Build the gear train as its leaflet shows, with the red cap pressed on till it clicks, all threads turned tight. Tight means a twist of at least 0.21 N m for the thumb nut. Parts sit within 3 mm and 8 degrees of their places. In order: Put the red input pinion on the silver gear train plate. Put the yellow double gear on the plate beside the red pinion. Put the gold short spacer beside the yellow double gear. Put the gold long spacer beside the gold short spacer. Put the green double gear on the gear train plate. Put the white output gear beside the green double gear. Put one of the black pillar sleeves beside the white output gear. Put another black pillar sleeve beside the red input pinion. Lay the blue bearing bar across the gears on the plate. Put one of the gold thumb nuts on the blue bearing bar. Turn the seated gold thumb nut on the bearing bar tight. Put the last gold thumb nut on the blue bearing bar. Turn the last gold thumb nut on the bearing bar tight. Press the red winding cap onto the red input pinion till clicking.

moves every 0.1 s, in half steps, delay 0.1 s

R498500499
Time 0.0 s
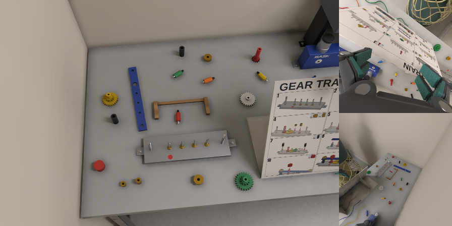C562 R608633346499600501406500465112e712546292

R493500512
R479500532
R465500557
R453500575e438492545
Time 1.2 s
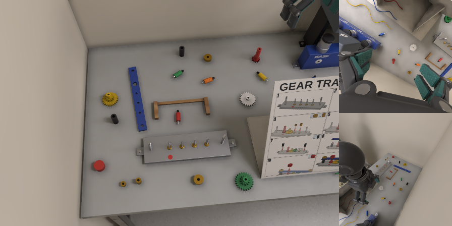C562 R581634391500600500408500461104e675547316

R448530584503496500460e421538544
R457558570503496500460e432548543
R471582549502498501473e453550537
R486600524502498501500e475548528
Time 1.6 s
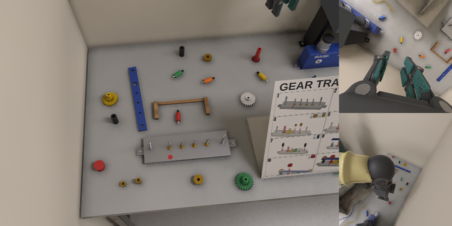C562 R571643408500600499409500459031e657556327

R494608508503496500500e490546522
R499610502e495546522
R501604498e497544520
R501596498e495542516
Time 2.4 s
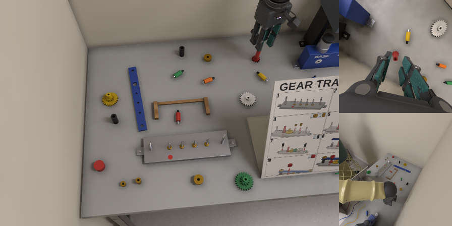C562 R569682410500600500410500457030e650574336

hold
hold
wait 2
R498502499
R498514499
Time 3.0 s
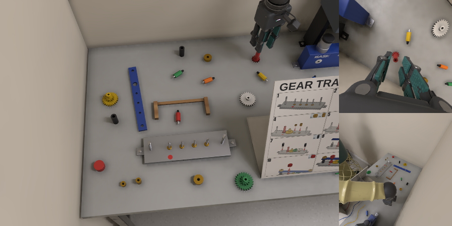C562 R570683410500600500410500457030e650575336

R500528500
R500538500
R501540498e501524508
R500532497
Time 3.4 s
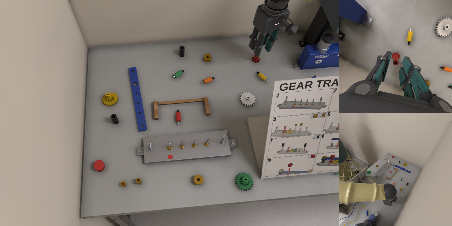C562 R570688410500600500410500457030e649577337

R498522499
R498510499
hold
R500498500500498500470
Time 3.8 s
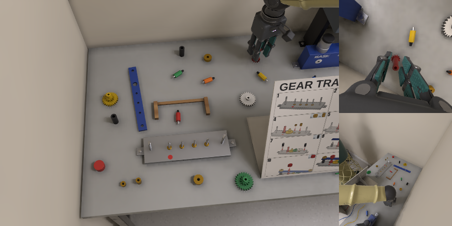C562 R570693410500600500410500457030e649581338

R500500500
hold
hold
hold
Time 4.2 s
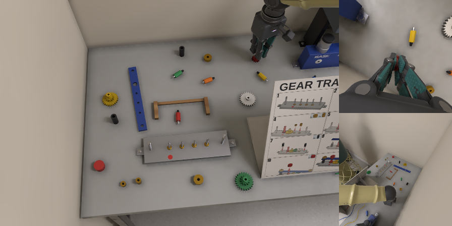C562 R570693410500600500410500456008e649581338

hold
R497480495
R490462487
R471458466500498500500
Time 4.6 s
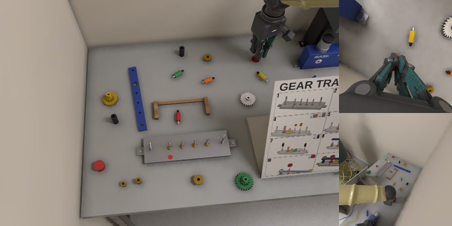C562 R570693410500600500410500456008e649580338

R450466444500494500500e488468490
R435478430500484500500e481474492
R431482427500474500500e478478493
R432486425500466500500e475482496
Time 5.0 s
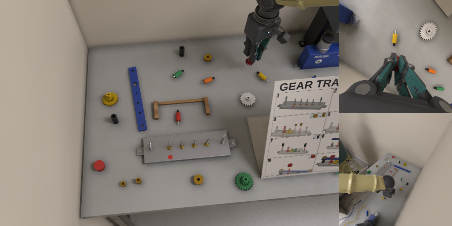C562 R560685399500600500413500451008e647572336

R433484423497462500500e473484496
R433486424497458500500e471484495
R430486424499456502500e470490496
R430486424500454500500e467492497
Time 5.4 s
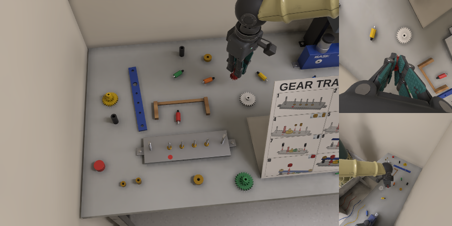C562 R545682382500600500430500428008e640568334

R433486424498454499500e464494497
R433486424497454500500e461494497
R432486425499454502500e458496498
R432488425500456500500e457498496
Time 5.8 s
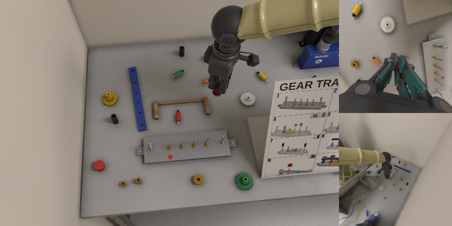C562 R532679367501600500456500410007e632566333

R430488424500458500500e453498495
R430486424499460502500e451496494
R432486425497464500500e448496492
R433488424498468499500e445498489
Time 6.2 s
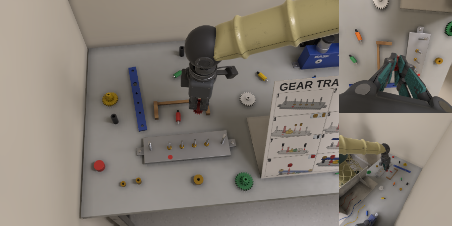C562 R515676349500600500491500400007e622565332

R435490425500474500500e443498488
R440494434e446496488
R450502444499496502500e453498488
R469514465e468506495
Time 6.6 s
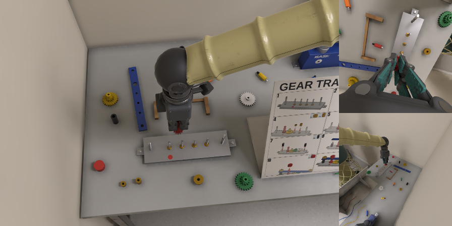C562 R501674333501600500510500400007e609564329

R487520484e483508499
R497514498e494506501
Re499504502
hold
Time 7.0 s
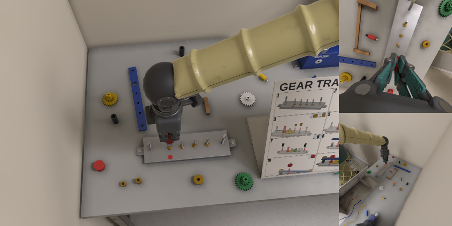C562 R497677328500600499510499401007e604566329

hold
hold
R500502500
R498506499502500501500
R497508498
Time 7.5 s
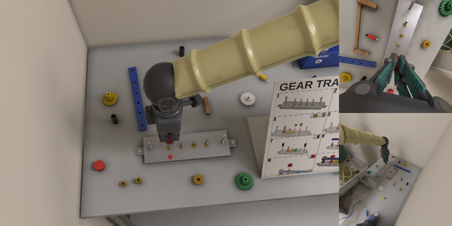C562 R497677328500600499510499401007e604566329

R498510499
R500510500
R500510500
R498510499
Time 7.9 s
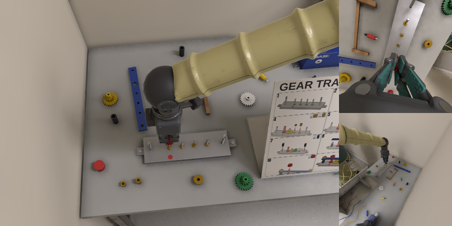C562 R496679328500600500510500401007e603566329

R498510499
R500510500
R500510500
R501510498e498510503
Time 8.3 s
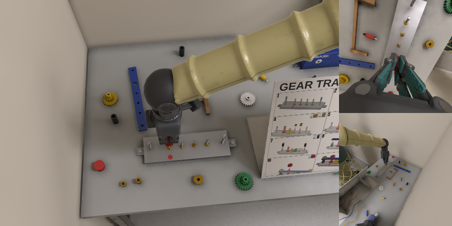C562 R496682328500600500510500401007e602567329

R500510497e498510503
R500510500e496508502
R500510500e496506502
R500510500e496506502
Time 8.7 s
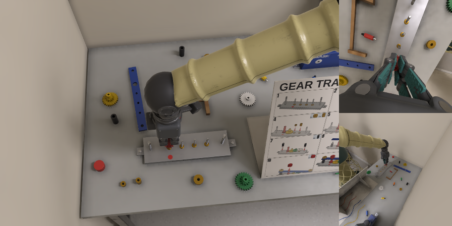C562 R496684328500600500510500401007e602569330

R500510500e496506502
R500510500e496506502
R500510500e496506502
R500510500e499506502
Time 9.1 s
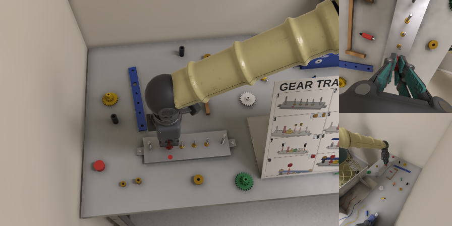C562 R496686328500600500510500401007e601570330

R501510498e497506500
R501510498e496508502
R500510500
R500508500
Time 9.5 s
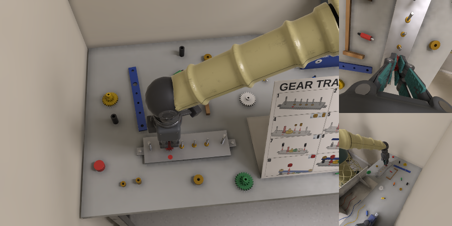C562 R496688328500600500510500401007e601571330

hold
hold
R498502499500500500515
hold
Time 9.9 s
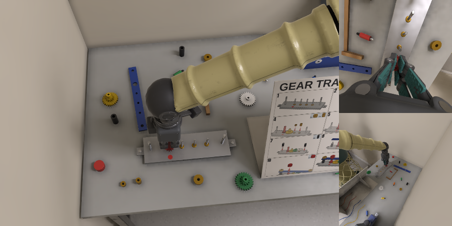C562 R496690328500600500510500401007e601572331

hold
R500500500
R500484500
R500460500
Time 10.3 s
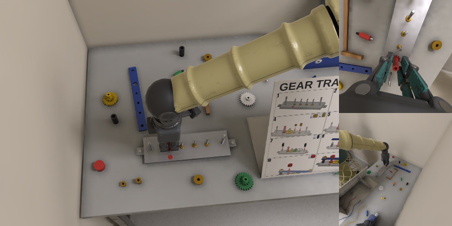C562 R496690328500600500510500401022e600572331

R488448508
R468454528e488498496
R445472546500500500540e468520498
R431492560500500500540e450536498
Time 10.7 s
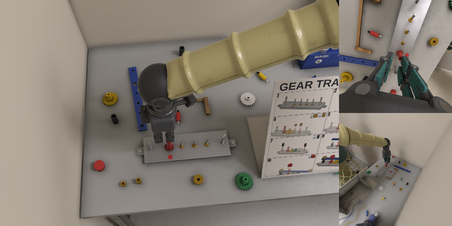C562 R491680332500600500510500401022e600569329

R425506565500500500540e437548496
R422510566e434554493
R422512566e429558489
R424512567e426558484
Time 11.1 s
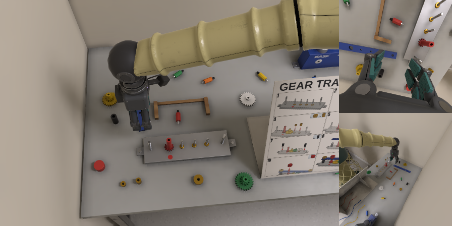C562 R475681346500600499510499401064e588579328

R423512564e422562479
R422512566e416568471
R426516564e412572463
R432518556e413574456
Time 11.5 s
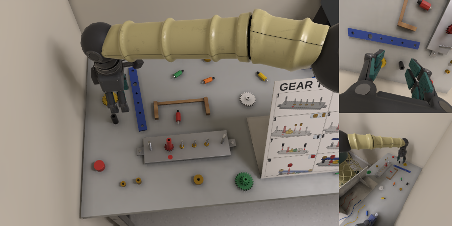C562 R458683361500600499510499401064e571593324

R448520543e424566457
R466522527e447554468
R480520515e473534479
hold
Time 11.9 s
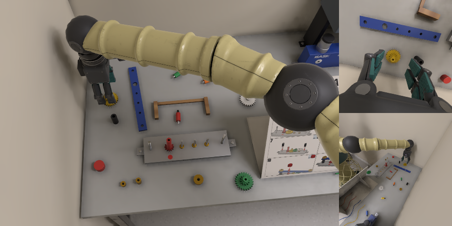C562 R449688369500600499510499401064e554608315

hold
hold
R500500500
hold
hold
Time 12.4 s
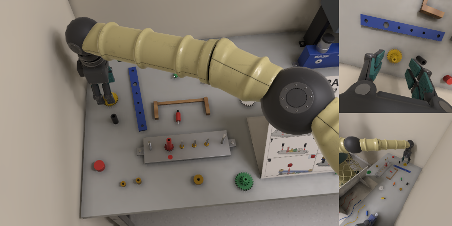C562 R448688370500600500510500401064e553610314

hold
R500516503
R501534508
R501546506
R499546502
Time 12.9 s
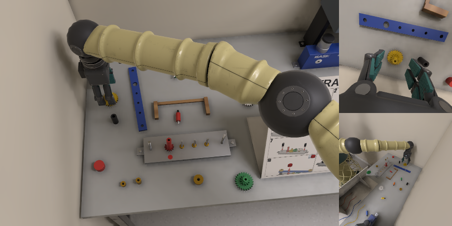C562 R448692370500600500510500401064e552613313

R500538500
R501528498
hold
R500504500
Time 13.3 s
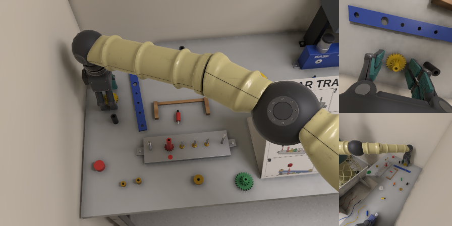C562 R448701371500600500510500401064e551618312

hold
R500500500500500500475
hold
hold
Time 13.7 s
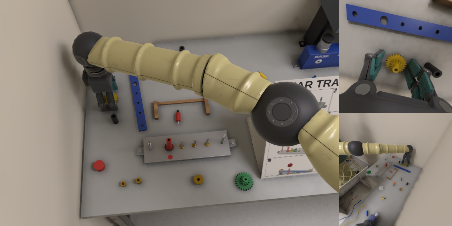C562 R448701371500600500510500401058e551619312

hold
hold
hold
R501476498
R502450497
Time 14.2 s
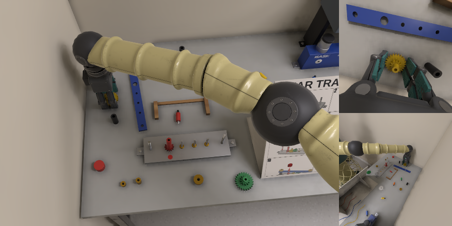C562 R448701371500600500510500401049e551619312

R512426492
R524418483498502499500e547428530
R544428471
R561448456497504500500
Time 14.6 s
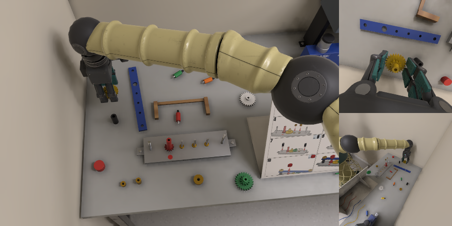C562 R452685368500600501509501400049e557606317

R575470445499506502500
R583486438e595426538
R587496436497504498500e592440530
R587500436497506498500e584448523
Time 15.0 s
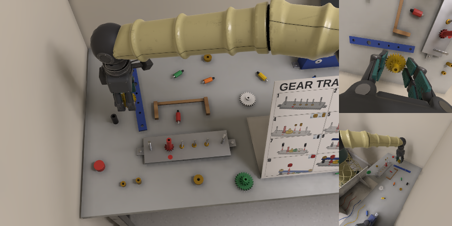C562 R468680356499600502506502400049e577586326

R587500436497506500500
R588498435497506500500
R588498435e571454508
R587502436497504498500e567460505
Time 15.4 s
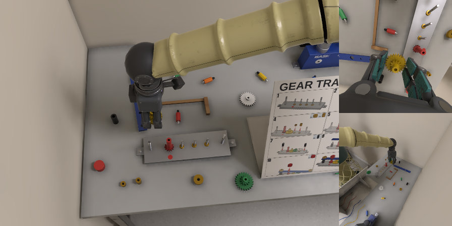C562 R488680342498600501502501400049e595573329

R579508443e559468503
R566512450e546478503
R545520467e526492503
R522526482e507504503
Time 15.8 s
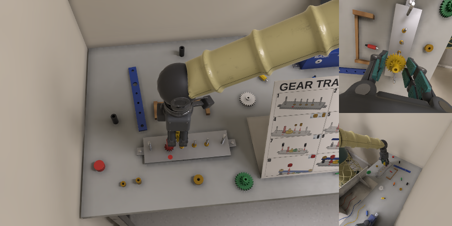C562 R503681330499600500500500400049e609566330

R508518493e500508503
R501506498e499504502
R500500500
hold
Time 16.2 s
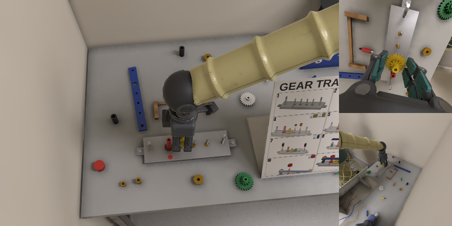C562 R505685329500600500500500400049e610566331

hold
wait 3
R500504500
R500508500
R498510499
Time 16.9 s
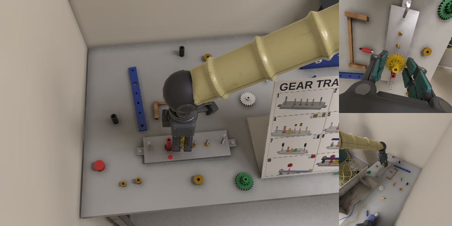C562 R505685329499600500500500400049e610567331

R498512499
R500512500
R500510500
R500510500
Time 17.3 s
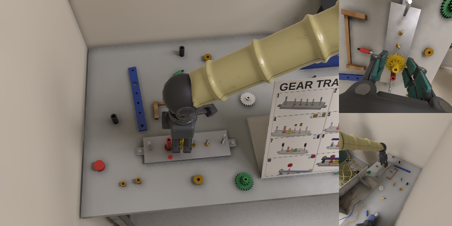C562 R505688329500600500500500400049e608568331

R500512500
R500510500
R500510500
R498510499
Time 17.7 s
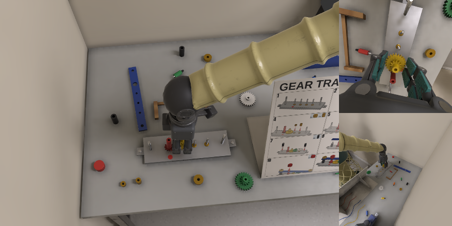C562 R505690329500600500500500400049e608569331

R498510499
R500510500e500506503
R500510500e499510504
R500510500e498508503
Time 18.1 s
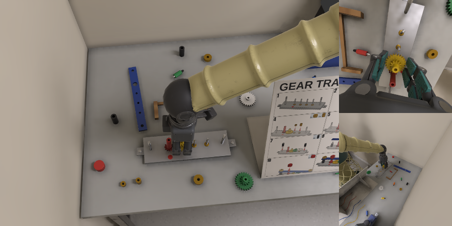C562 R505692329499600500500500400049e607570332

R500510500e499506502
R500510500e497506500
R500510500e494506501
R500510500e496506502
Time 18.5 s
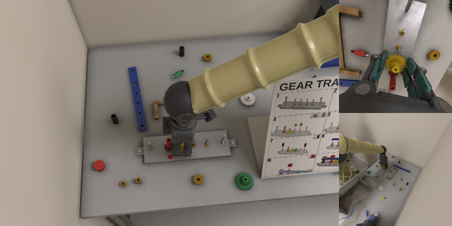C562 R505694329499600500500500400049e607572332

R500510500e496506502
R500512500e496506502
R500508500e494506501
R500504500e500502500
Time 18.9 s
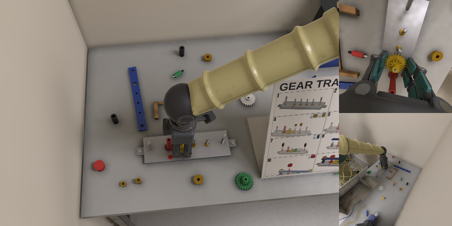C562 R505697329499600500500500400049e606573332

Re500502500
hold
hold
R500502500500500500511
hold
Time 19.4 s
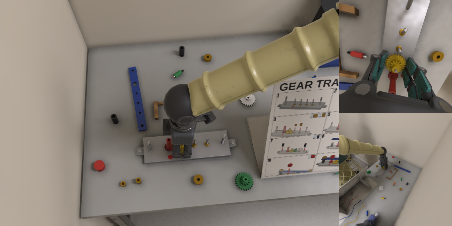C562 R505697329499600500500500400049e606573332

hold
hold
R498488499
R498464499
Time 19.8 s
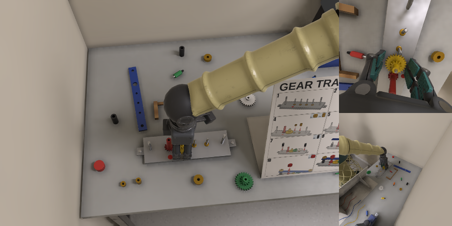C562 R505698329499600500500500400060e606573332

R497438498500506500500e513466490
R489418488500518500500e508456483
R470420476500532500468e487450474
R446446459501550498500e449456464
